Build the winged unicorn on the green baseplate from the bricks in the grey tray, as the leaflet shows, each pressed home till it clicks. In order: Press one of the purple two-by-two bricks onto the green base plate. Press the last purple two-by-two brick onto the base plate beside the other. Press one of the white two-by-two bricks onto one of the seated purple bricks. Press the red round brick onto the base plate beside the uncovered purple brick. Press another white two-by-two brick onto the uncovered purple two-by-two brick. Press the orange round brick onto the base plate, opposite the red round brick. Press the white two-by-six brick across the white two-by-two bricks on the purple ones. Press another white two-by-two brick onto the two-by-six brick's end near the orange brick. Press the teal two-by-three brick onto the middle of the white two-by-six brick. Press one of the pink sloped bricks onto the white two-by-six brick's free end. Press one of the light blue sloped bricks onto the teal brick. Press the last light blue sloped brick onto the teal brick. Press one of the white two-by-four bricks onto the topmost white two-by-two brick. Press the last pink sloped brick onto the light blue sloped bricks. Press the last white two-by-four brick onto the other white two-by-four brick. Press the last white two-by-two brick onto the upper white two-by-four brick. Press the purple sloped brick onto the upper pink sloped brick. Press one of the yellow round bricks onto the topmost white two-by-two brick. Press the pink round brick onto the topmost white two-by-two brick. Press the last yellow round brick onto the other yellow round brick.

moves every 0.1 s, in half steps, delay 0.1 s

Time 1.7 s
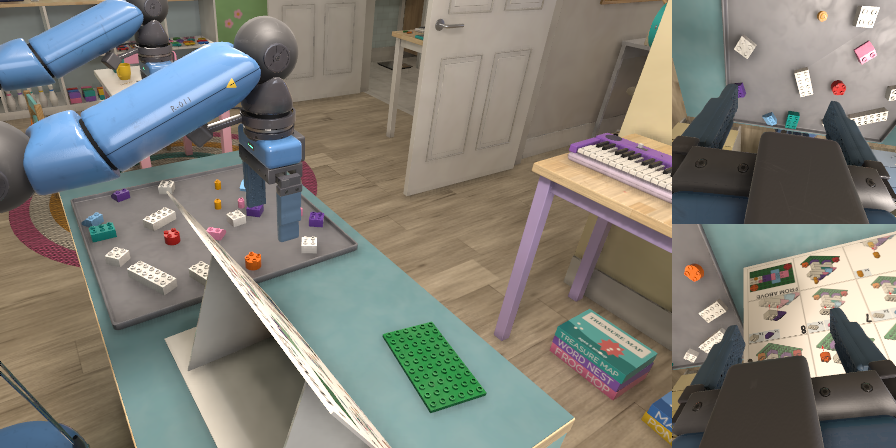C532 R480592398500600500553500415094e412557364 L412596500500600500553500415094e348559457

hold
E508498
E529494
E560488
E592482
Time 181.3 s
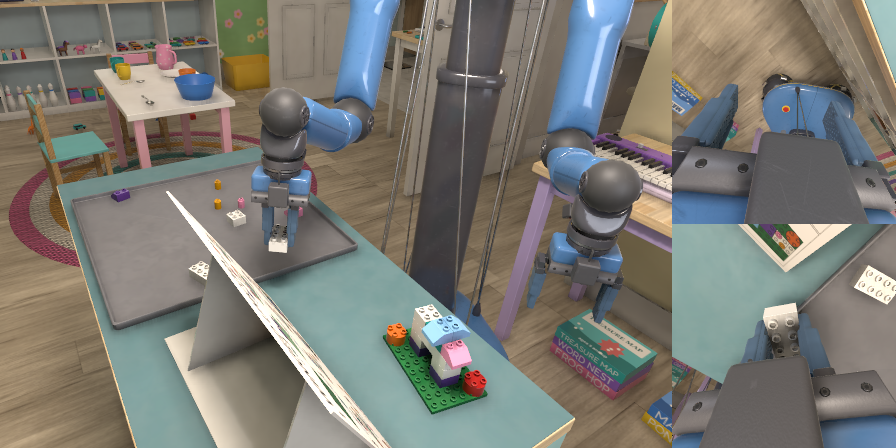C532 R484622427496599490400496502030e512591503 L600634404500600500404500529094e620594478

R587486443499482498500
R585486444499484498500
R586486446504484498500
R586486446508484499500
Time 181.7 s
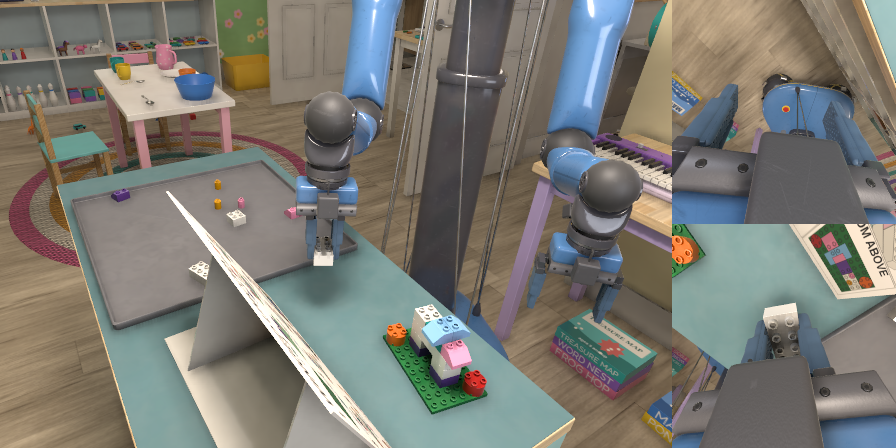C532 R503619414498600491401497489030e517588493 L600634404500600500404500529094e620594478

R588486445508482499500
R588486445507482497500
R586486446507484497500
R584486446506484500500
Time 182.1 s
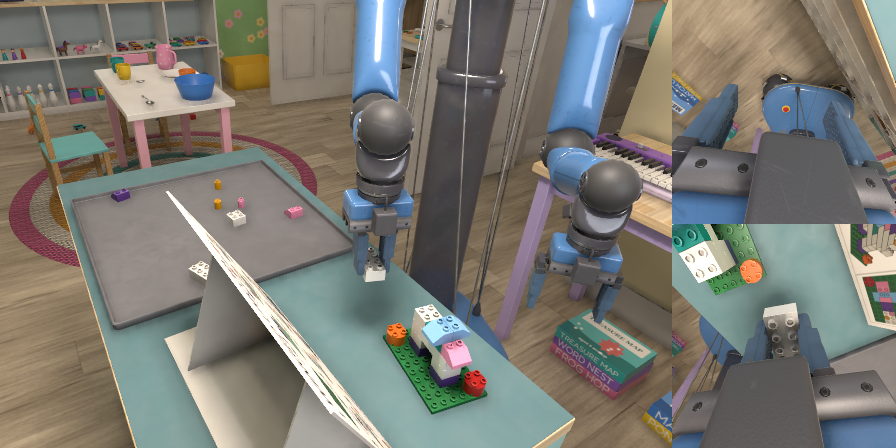C532 R523616402500600498403500476030e523580480 L600634404500600500404500529094e620594478

R580490448504484500500
R574498453502486499500
R557508464499490498500
R536516477497492499500
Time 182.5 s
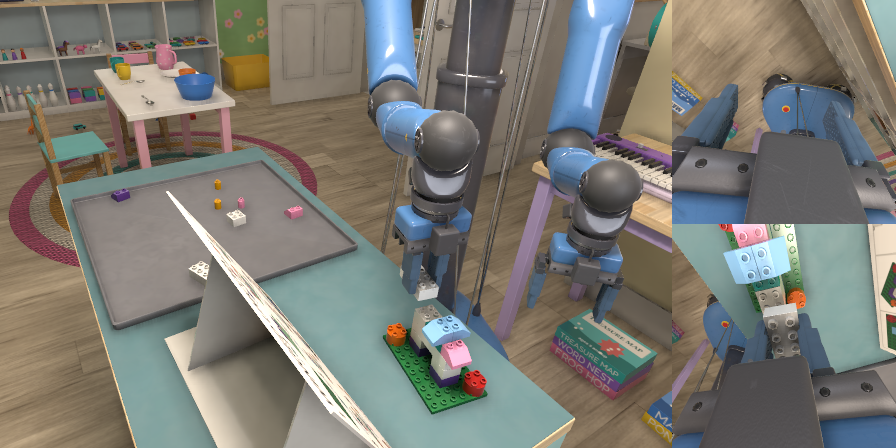C532 R539616391500600501406500466030e531571470 L600634403500600500404500529094e620594478

R515512490
hold
R498500501500500500500
hold
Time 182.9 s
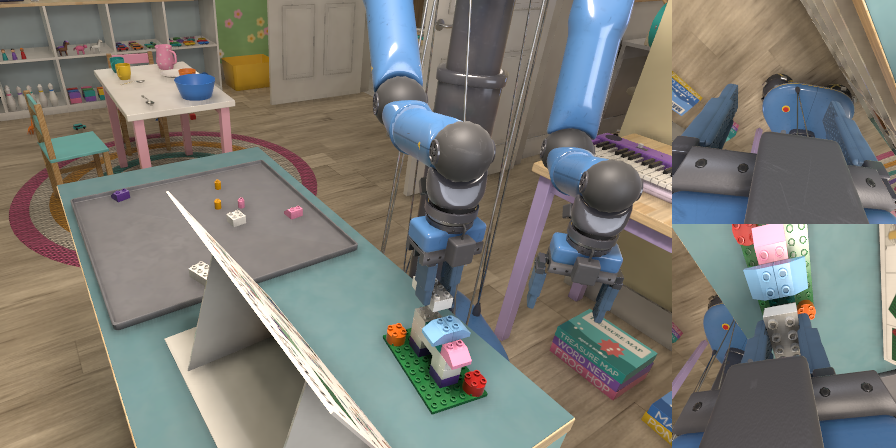C532 R541618390500600500407500464030e532570469 L600634404500600500404500529094e620594478

R500498500
hold
hold
hold
R500514500
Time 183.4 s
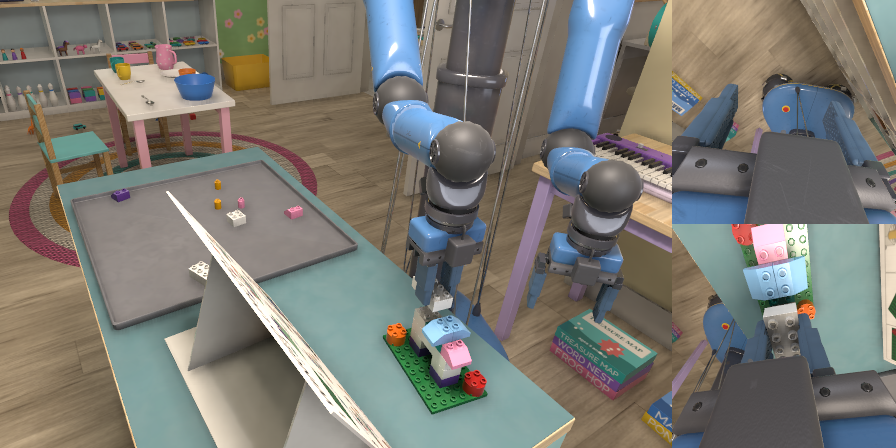C532 R541618390500600500407500464030e532570469 L600634404500600500404500529094e620594478

R502526499
R501526497
R501520497
R501514497
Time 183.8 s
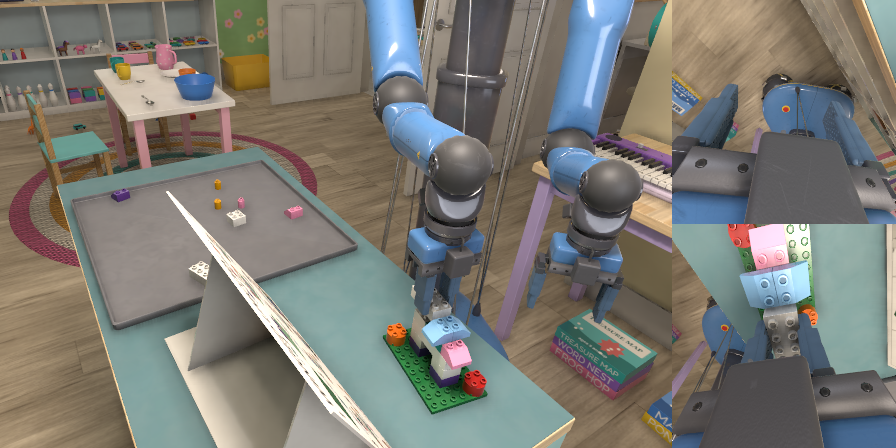C532 R541623389500600500407500464030e532570469 L600634403500600500404500529094e620594478

R500510500
R500508500
R500512500
R500516500
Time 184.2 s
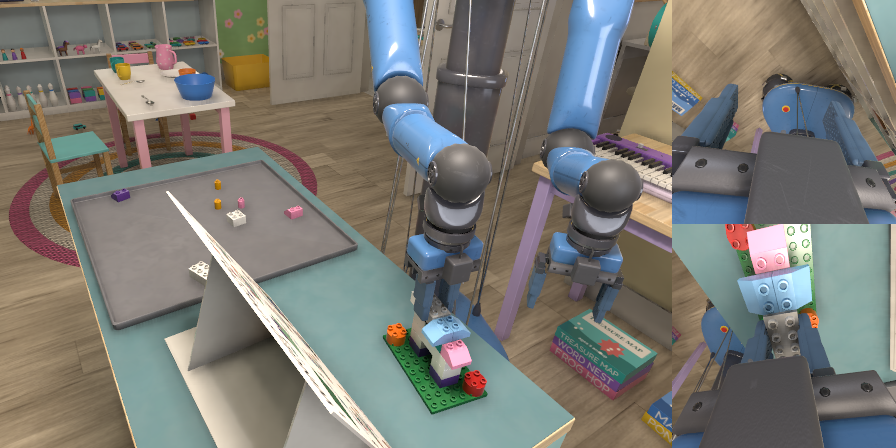C532 R541625389500600500407500464030e532570469 L600634404500600500404500529094e620594478

R500524500
R500526500
hold
hold
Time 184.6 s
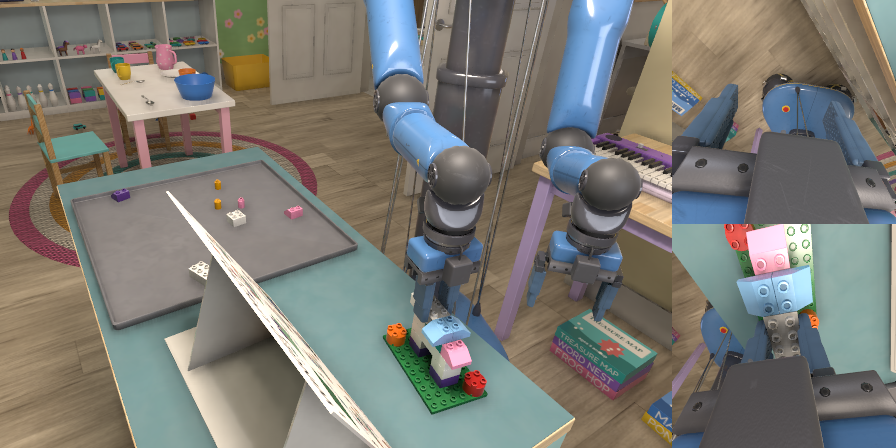C532 R541625389500600500407500464030e532569468 L600634404500600500404500529094e620594478

R499510503
R499502503500500500510
R501500502500500500509
hold
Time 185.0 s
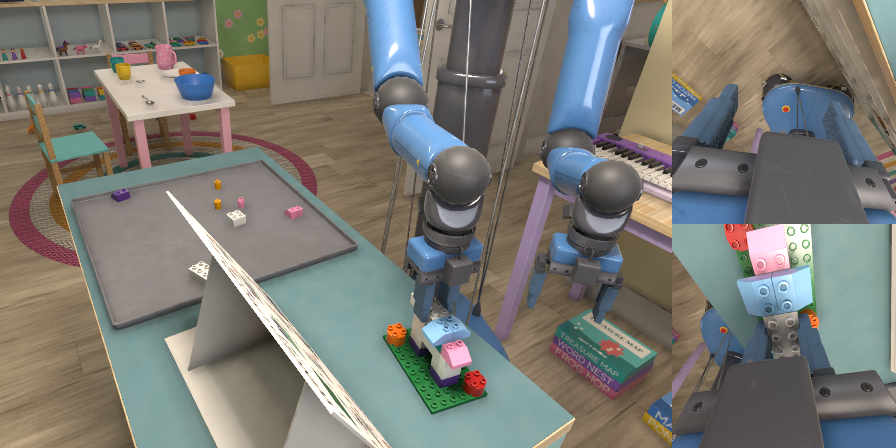C532 R541625389500600500407500464030e532570469 L600635403500600500404500529094e620595478

hold
hold
R500498500
hold
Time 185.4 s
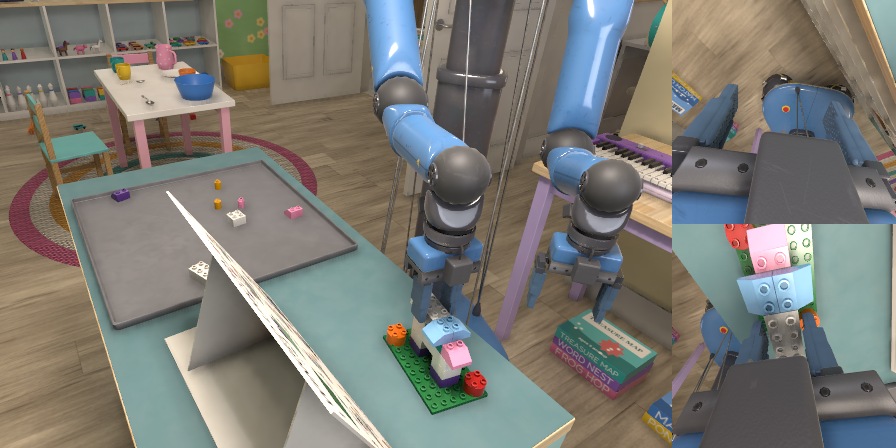C532 R541625389500600500407500464039e532570469 L600634404500600500404500529094e620594478

hold
hold
R500494500e499492498 L501496502e500494500
R500482500e499480498 L500482500e500482500
R500466500e500466500 L500466500e500468500
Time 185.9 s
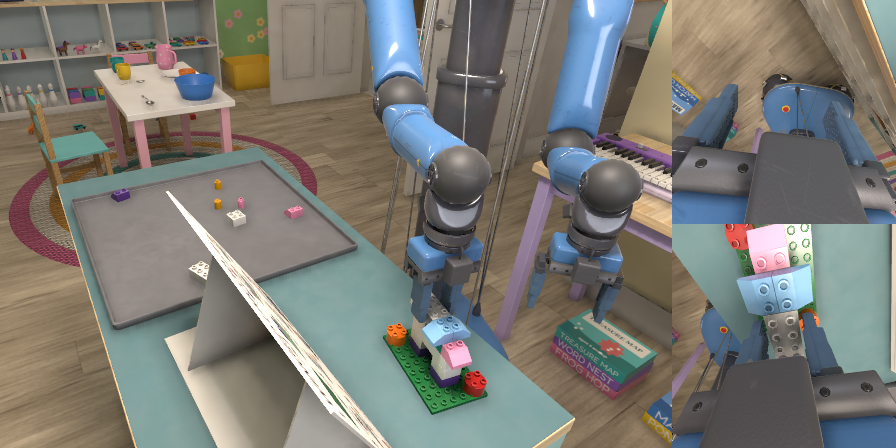C532 R541624389500600500407500464039e532568469 L600634404500600500404500529094e620593478

R499454503e500460500 L500454500e500460500
R499448503e500458500 L501448502e499458498
R500454500e499458498 L501454502e499458498
R500460500e499458498 L500460500e500460500
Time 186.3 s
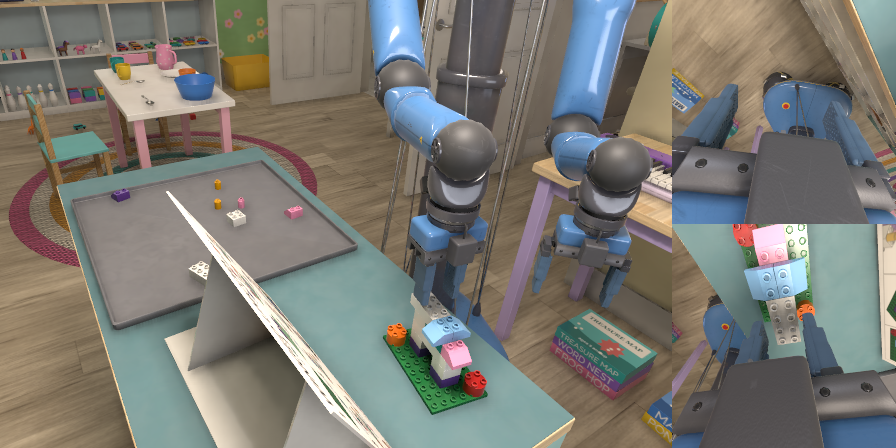C532 R541614389500600499407500464039e532559469 L600623404500600500404500529094e620583478

R500466500e500460500 L500466500e501460502
R500476500e500464500 L500476500e501464502
hold
hold
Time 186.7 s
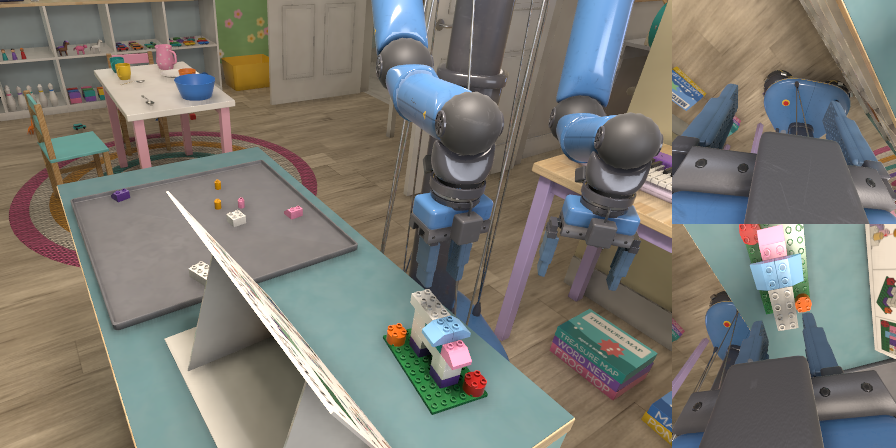C532 R541608389500600499407500464039e532552469 L600617404500600500404500529094e621576478

hold
hold
hold
R488500503498508501508
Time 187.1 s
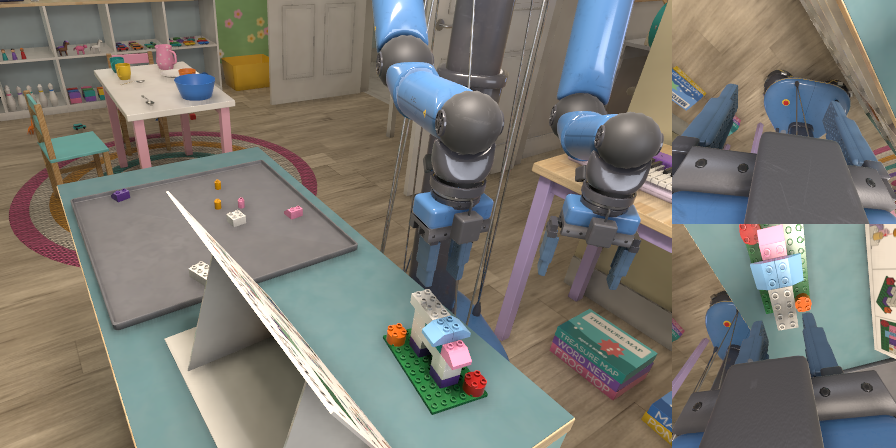C532 R541608389500600500407500464039e532552469 L600617404500600500404500529094e620577478

R476500505496516502500
R463504509496524500500
R453506513494532500500
R450506514492536501500
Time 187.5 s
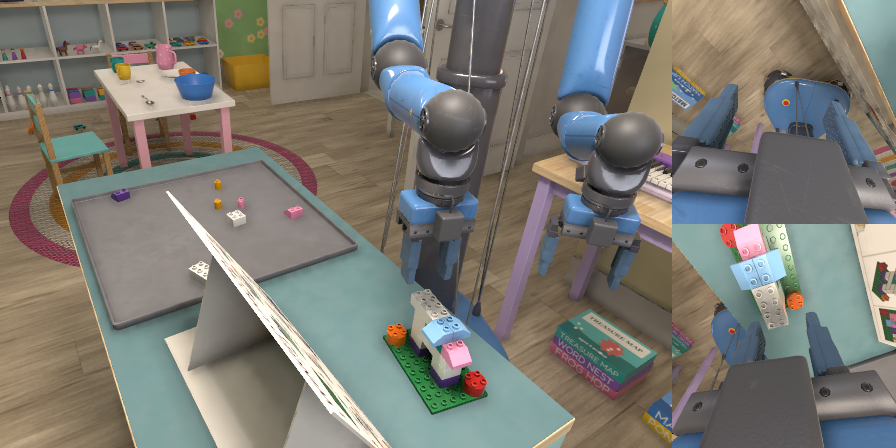C532 R533609391499600496402498482047e528556473 L600617404500600500404500529094e621577478

R448506517494536502500
R448506521494536502500
R450506525494536500500
R450506527494538500500
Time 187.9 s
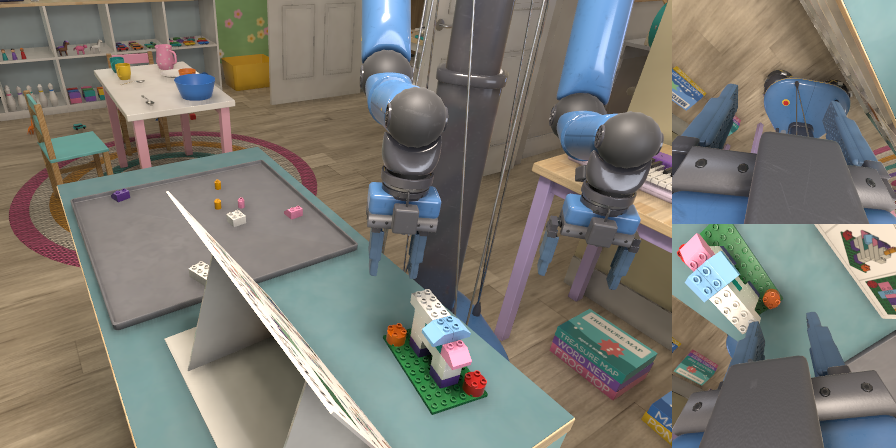C532 R523610395496600492400497506047e525561478 L600617404500600500404500529094e620577479

R451506529494538502500
R452508530494536502500
R453510532496536500500
R454510536496538500500
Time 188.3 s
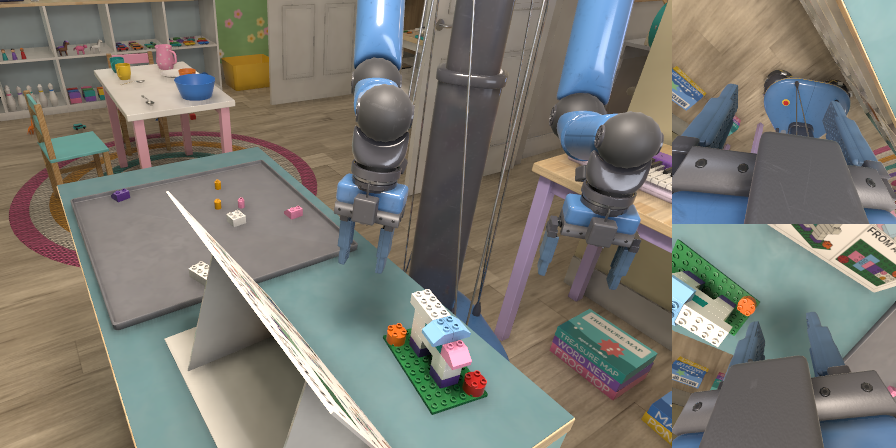C532 R511612402493599489408498538047e521567487 L600617404500600500404500529094e621577478

R455508538496538502500
R458510539496536502500
R459510543496536502500
R460510544496536500500
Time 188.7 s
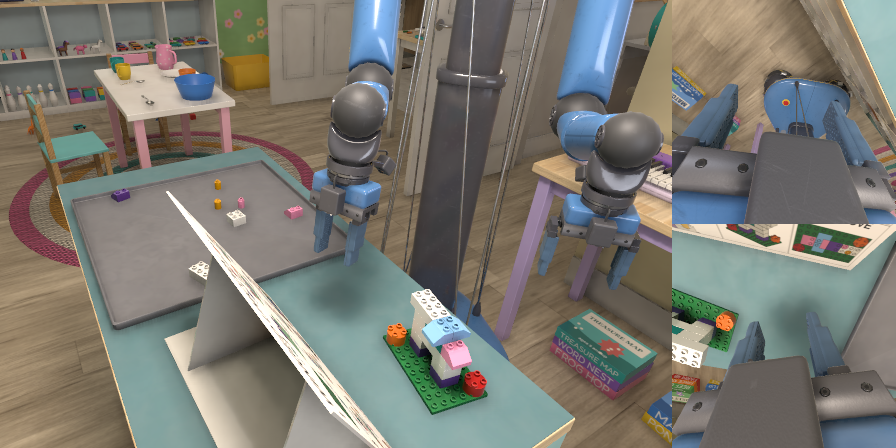C532 R502614410490599488420499560047e519570493 L600617404500600500404500529094e621577478

R461510546496538500500
R463512547498538501500
R466512548498536501500
R467512550498536501500
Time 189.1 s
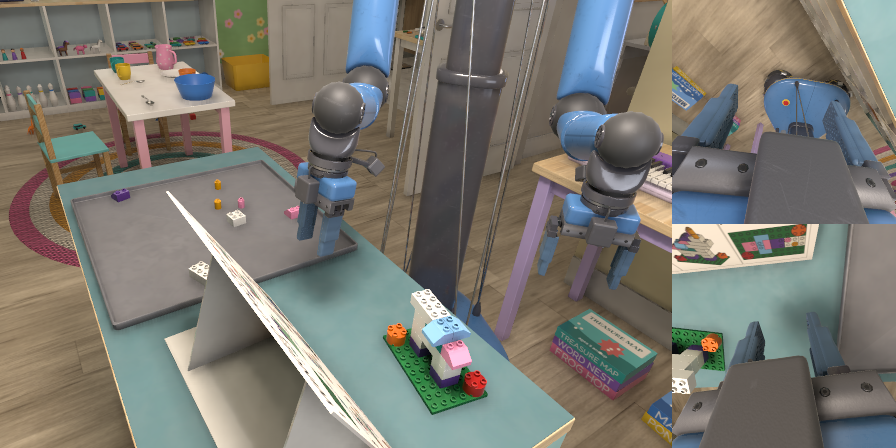C532 R493617421486598489443501582047e518575504 L600617404500600500404500529094e621577478

R470512553498538501500
R471512555498538501500
R472514554498538501500
R473514556498538501500
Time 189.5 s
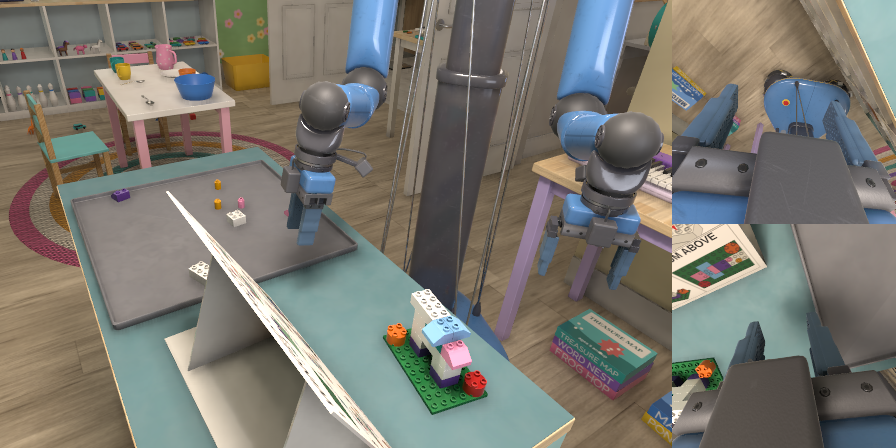C532 R486620433483598492470503595047e518578513 L600617404500600500404500529094e621577478

R476514557500536500500
R479514560500536500500
R482514561500538500500
R484514561501538502500
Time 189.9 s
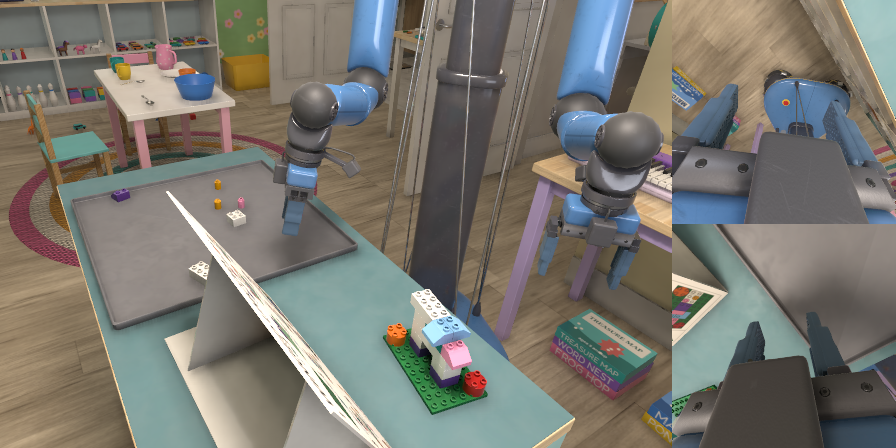C532 R482623445482598496495503600047e519579520 L600617404500600500404500529094e621577478

R484514561501536502500
R487514564501536502500
R490514565501538502500
R494516565503538501500
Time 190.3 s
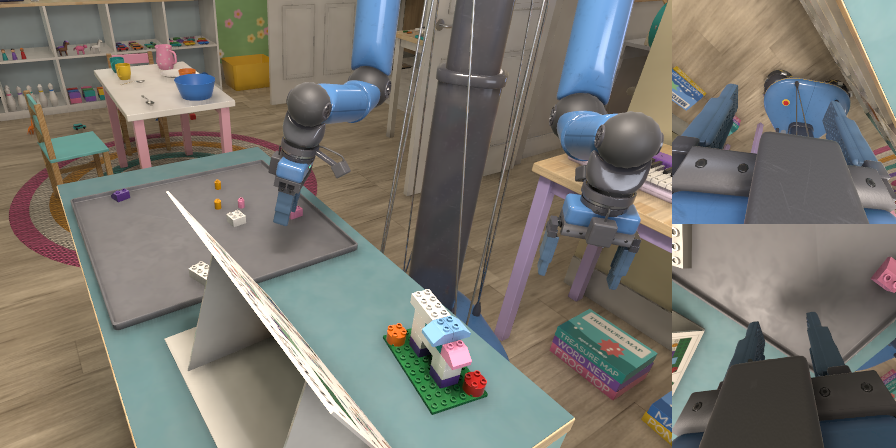C532 R478626461480598502527503596047e523580531 L600617404500600500404500529094e621577478

R496516564503536501500
R497514566503536501500
R499514567503538503500
R504516568503538503500
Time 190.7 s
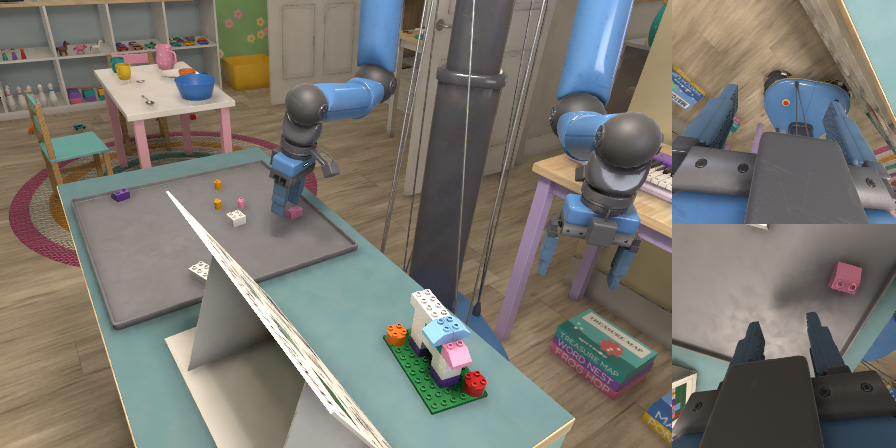C532 R478630475481598510554502584047e527580540 L600617404500600500404500529094e621577478

R506516567505536502500
R507514564505536502500
R509512559505532502500
R508510546503524501500
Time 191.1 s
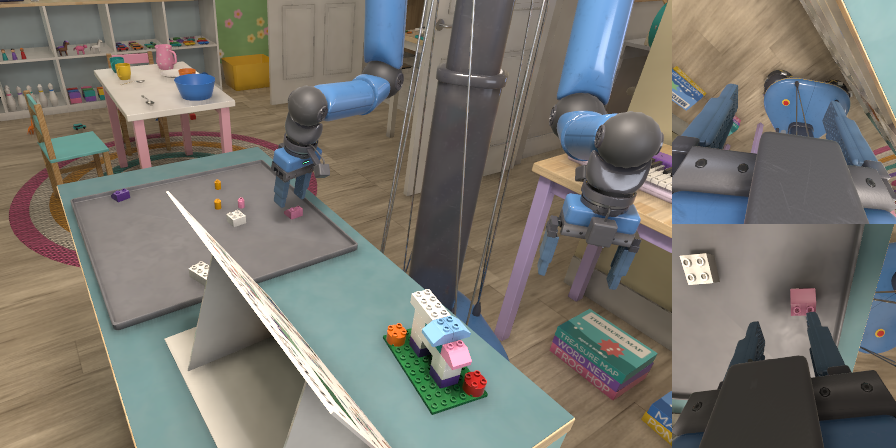C532 R479633490483597518574500567047e532579547 L600617404500600500404500529094e621577478

R507508532503518501500
R503504518503510501500
hold
hold
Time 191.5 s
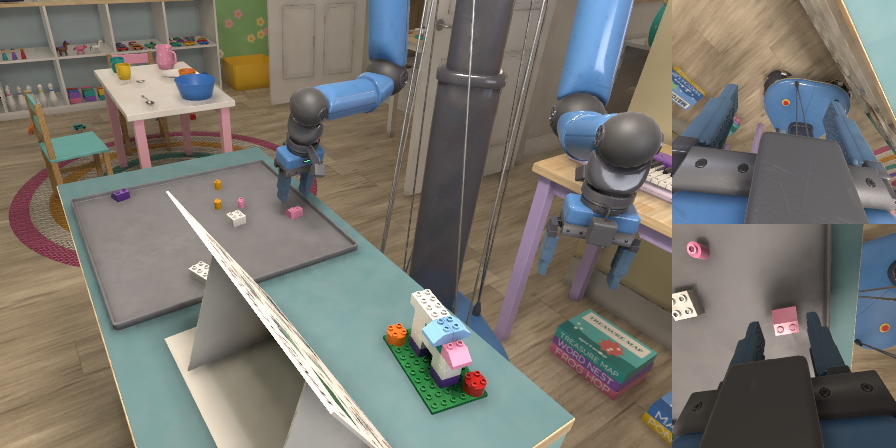C532 R480634494484597521580500560047e534579549 L600617404500600500404500529094e621577478

hold
hold
R502520499
R502542499
R499546498
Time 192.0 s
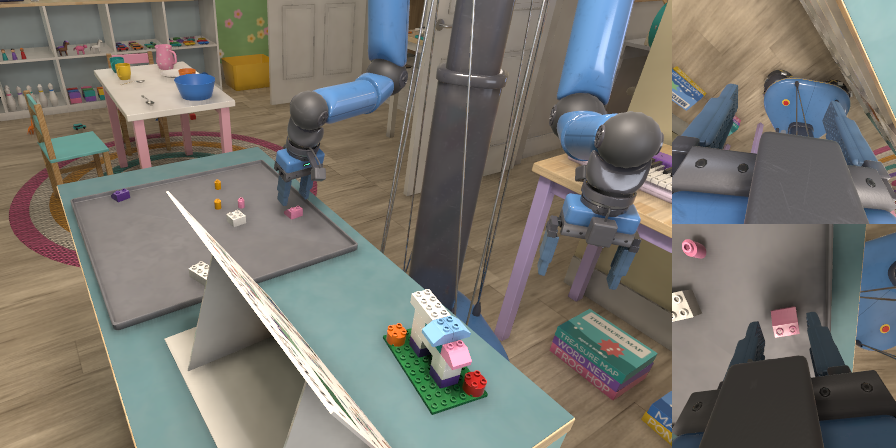C532 R480639494484597521580500560047e534579549 L600617404500600500404500529094e621577478

R499538498
R500520500
hold
hold
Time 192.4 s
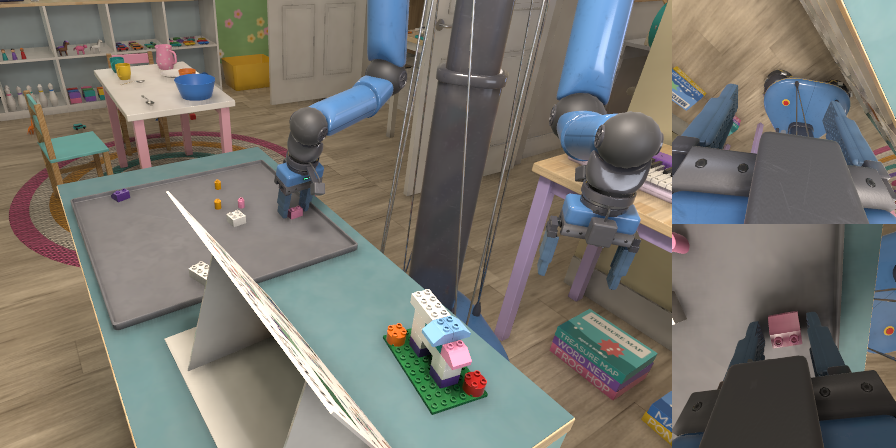C532 R480644494484597521580500560047e533579548 L600617404500600500404500529094e620577479

R502500499500500500460
R500500500500500500460
R500500500500500500460
hold
R500500500500500500468
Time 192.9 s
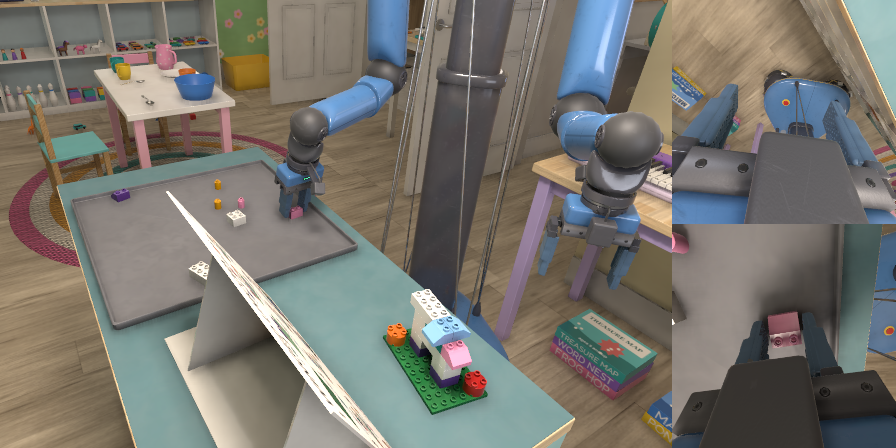C532 R480644494484597521580500560031e533579548 L600617404500600500404500529094e620577479

hold
hold
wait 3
R501476502
R502454499500498500500
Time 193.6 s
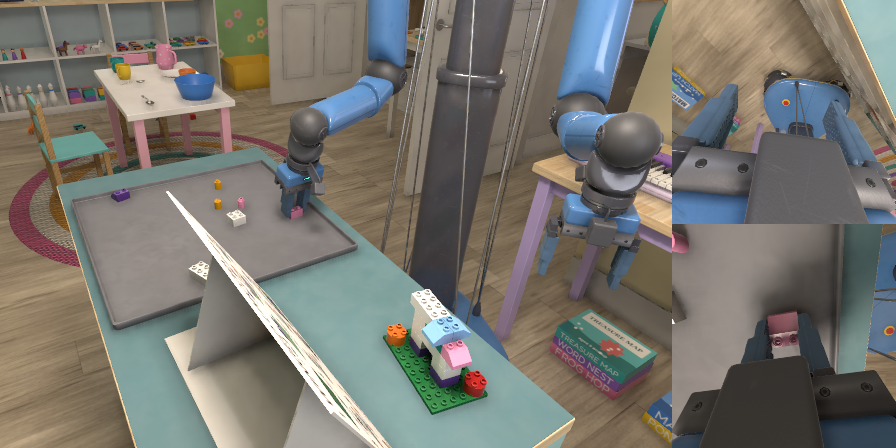C532 R480642494484597521580500560030e533579548 L600617404500600500404500529094e621577478

R507452486500488500500
R515460472500474500500
R520470459500466500500
R522480452500464500500
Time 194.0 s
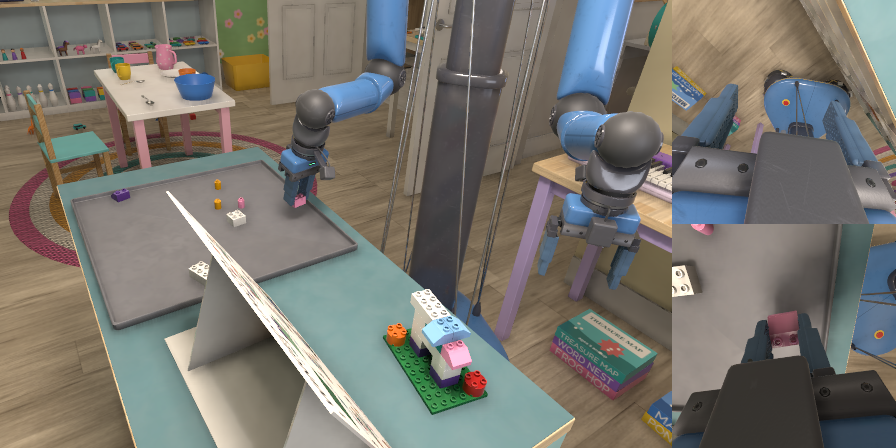C532 R483633488481597517568500573030e532579549 L600617404500600500404500529094e620577479

R523484452500464500500
R525486451499464498500
R527488450499464498500
R527490450500464500500
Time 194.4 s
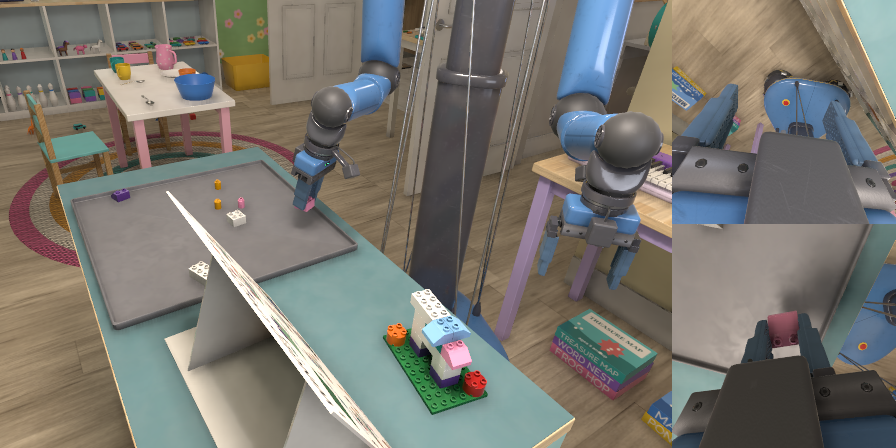C532 R489630477477597512545500589030e528579546 L600617404500600500404500529094e620577478

R527490450500464500500
R526490448500464500500
R526490448500464500500
R527490450499464498500
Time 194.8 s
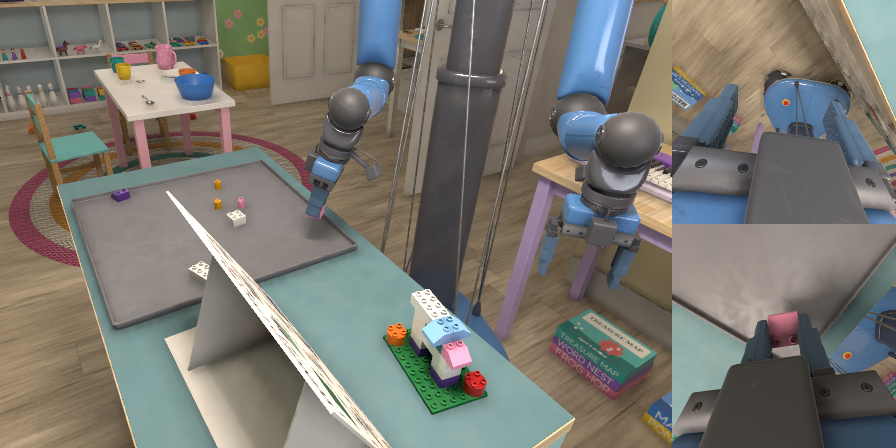C532 R495628466474596505519500598030e525580541 L600617404500600500404500529094e620577479

R527490450499464498500
R527490450500464500500
R527490450500464500500
R527490450499464498500
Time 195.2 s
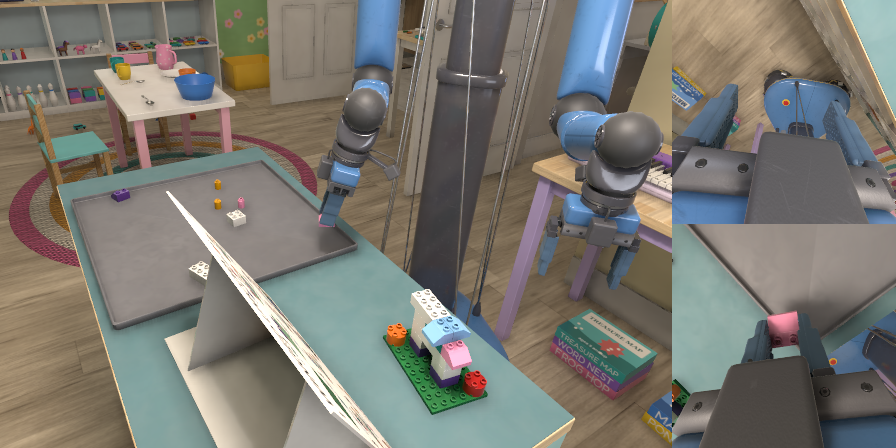C532 R501626455474597498490500600030e524580535 L600617404500600500404500529094e620577479

R527490450499464498500
R529490449500462500500
R529490449500462500500
R529490449500464500500
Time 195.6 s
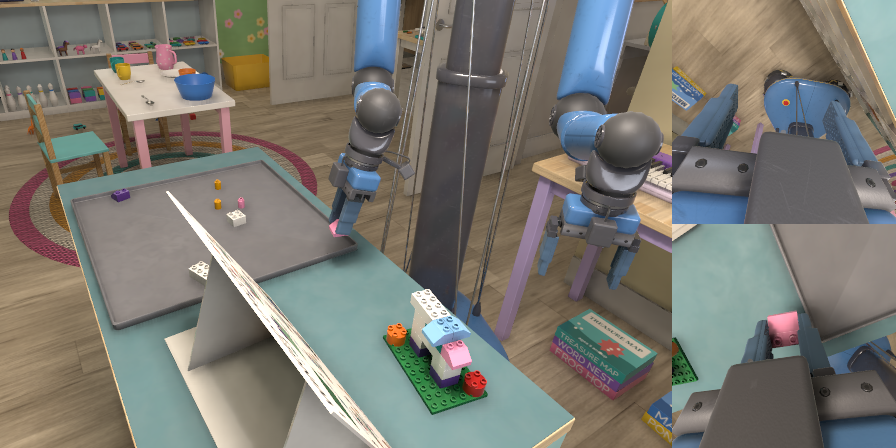C532 R507624443476597491462500593030e524580528 L600617404500600500404500529094e620577479

R529490449500464500500
R529490449499464498500
R527488450499464498500
R530488451498464501500
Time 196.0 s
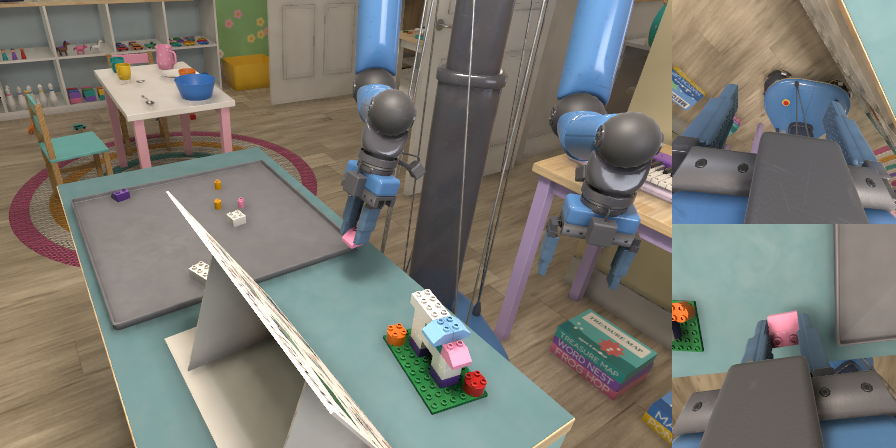C532 R514621432480597484438500579030e524579520 L600617404500600500404500529094e620577479

R530490451498464501500
R529490449500464500500
R530490451500464500500
R530490451499464498500
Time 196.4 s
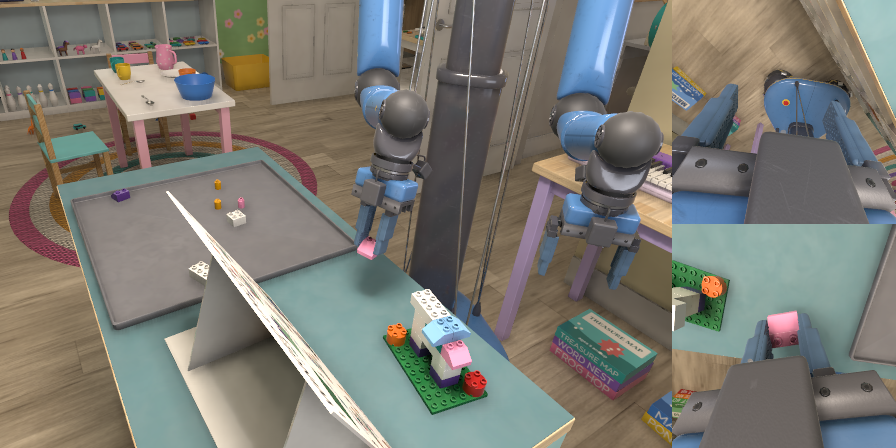C532 R520619421484597479419499558030e525577511 L600617404500600500404500529094e620577479

R529488449499464498500
R530488451500464500500
R530490451500464500500
R530490451500464500500
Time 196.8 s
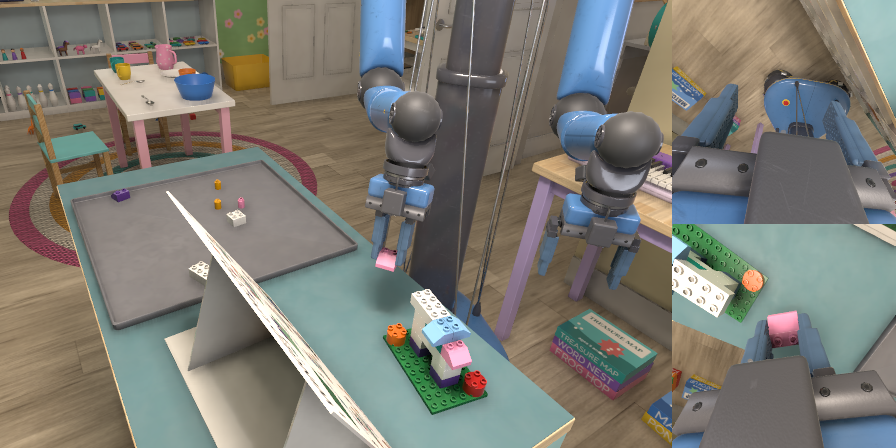C532 R527617409491597476406500533030e526574502 L600617404500600500404500529094e620577479

R531490453500464500500
R531490453499462498500
R530488451499462498500
R530490451500464500500
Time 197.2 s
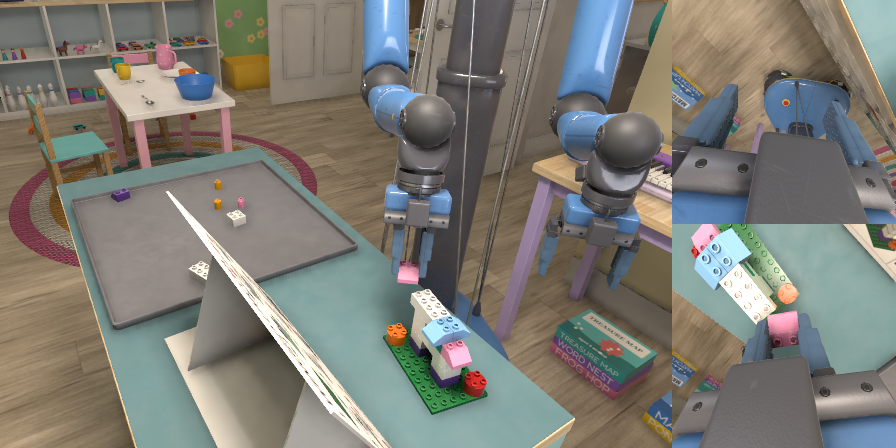C532 R533615400498597475400500508030e527571495 L600617404500600500404500529094e620577479

R530492451498464501500
R529494454498464501500
R529498456500466500500
R526502459500470500500
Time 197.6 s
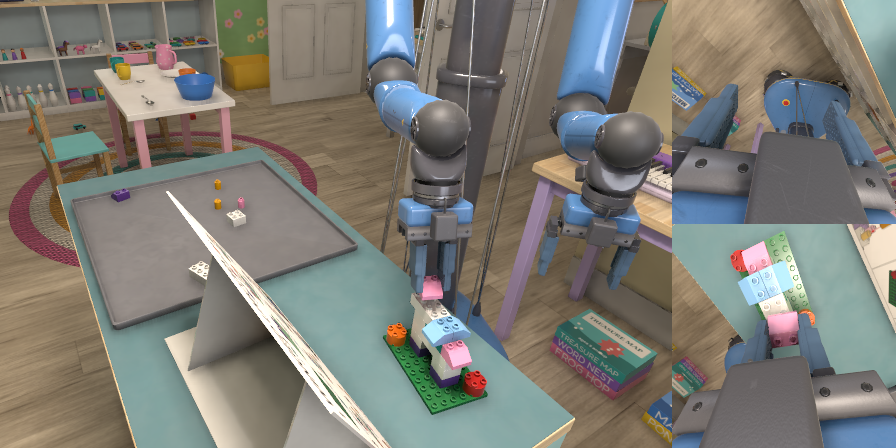C532 R540614388505597475403500477030e529563482 L600617404500600500404500529094e620577479

R518508471499476498500
R511512485499482498500
R506508493500490500500
hold
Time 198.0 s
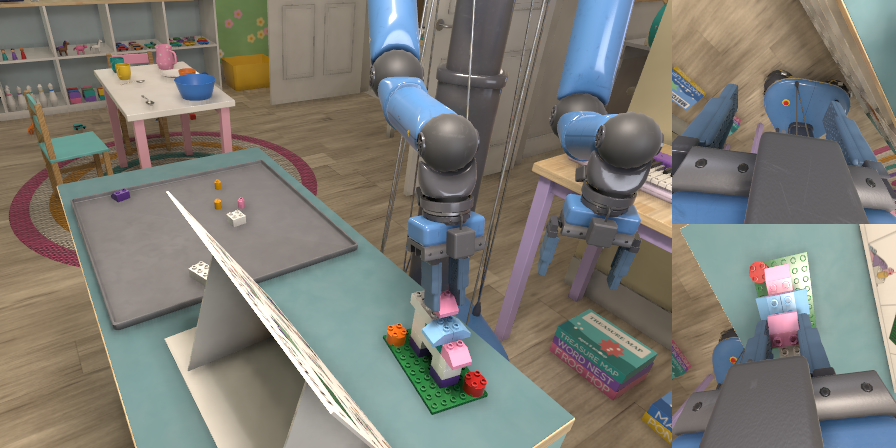C532 R543616383509597476407500464030e530560477 L600617403500600500404500529094e620577479

hold
hold
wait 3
R498506501
R498510501
